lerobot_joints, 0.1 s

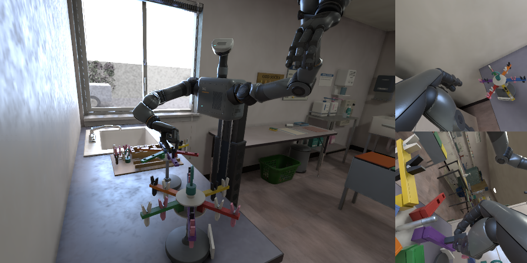R joints 71 21 -58 71 122 -60 -100, 554 187 218, 18 56 -81, -73 63 27, 0, tips 16 36 123, 24 55 125, 6 45 63, -14 43 56. L joints 29 100 18 74 94 -101 -5, 441 606 580, 0 0 -100, -100 0 0, 96, tips 17 13 122, 29 -106 123, 6 -107 125, -18 -107 121. Torso joints 771. Base. Camera 1023 818 535, -67 -69 -28, -73 68 6
{"right_j1.pos": 71.0, "right_j2.pos": 21.0, "right_j3.pos": -58.3, "right_j4.pos": 70.8, "right_j5.pos": 121.6, "right_j6.pos": -60.4, "right_j7.pos": -99.9, "right_grip.pos": 0, "right_thumb_x.pos": 16.4, "right_thumb_y.pos": 36.3, "right_thumb_z.pos": 123.3, "right_index_x.pos": 24.2, "right_index_y.pos": 55.5, "right_index_z.pos": 124.6, "right_middle_x.pos": 5.6, "right_middle_y.pos": 44.7, "right_middle_z.pos": 63.5, "right_ring_x.pos": -13.6, "right_ring_y.pos": 43.2, "right_ring_z.pos": 56.3, "left_j1.pos": 29.3, "left_j2.pos": 100.4, "left_j3.pos": 18.1, "left_j4.pos": 74.1, "left_j5.pos": 94.2, "left_j6.pos": -100.9, "left_j7.pos": -5.4, "left_grip.pos": 100, "left_thumb_x.pos": 16.9, "left_thumb_y.pos": 12.6, "left_thumb_z.pos": 122.0, "left_index_x.pos": 29.1, "left_index_y.pos": -106.0, "left_index_z.pos": 123.5, "left_middle_x.pos": 5.6, "left_middle_y.pos": -106.9, "left_middle_z.pos": 124.6, "left_ring_x.pos": -18.0, "left_ring_y.pos": -107.0, "left_ring_z.pos": 121.0, "t1.pos": 770.9, "forward.pos": 0.0, "left.pos": 0.0, "turn_left.pos": 0.0}

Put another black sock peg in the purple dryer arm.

{"right_j1.pos": 69.8, "right_j2.pos": 20.4, "right_j3.pos": -58.5, "right_j4.pos": 70.2, "right_j5.pos": 121.0, "right_j6.pos": -60.2, "right_j7.pos": -101.0, "right_grip.pos": 0, "right_thumb_x.pos": 21.3, "right_thumb_y.pos": 51.5, "right_thumb_z.pos": 118.2, "right_index_x.pos": 23.3, "right_index_y.pos": 40.8, "right_index_z.pos": 118.1, "right_middle_x.pos": 5.6, "right_middle_y.pos": 44.8, "right_middle_z.pos": 63.5, "right_ring_x.pos": -13.5, "right_ring_y.pos": 43.3, "right_ring_z.pos": 56.3, "left_j1.pos": 29.2, "left_j2.pos": 100.3, "left_j3.pos": 18.3, "left_j4.pos": 74.1, "left_j5.pos": 94.1, "left_j6.pos": -100.9, "left_j7.pos": -5.4, "left_grip.pos": 100, "left_thumb_x.pos": 16.8, "left_thumb_y.pos": 12.6, "left_thumb_z.pos": 122.0, "left_index_x.pos": 29.1, "left_index_y.pos": -106.0, "left_index_z.pos": 123.5, "left_middle_x.pos": 5.6, "left_middle_y.pos": -106.9, "left_middle_z.pos": 124.6, "left_ring_x.pos": -18.0, "left_ring_y.pos": -107.0, "left_ring_z.pos": 121.0, "t1.pos": 770.9, "forward.pos": 0.0, "left.pos": 0.0, "turn_left.pos": 0.0}
